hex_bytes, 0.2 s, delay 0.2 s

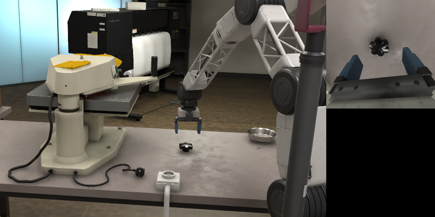R 136 634 1888, 0 100 0, 100 0 4, 94. Camera 731, 1 27 96, 100 -3 0

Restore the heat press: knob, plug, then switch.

7C57E89217FF7FD7DE1B4
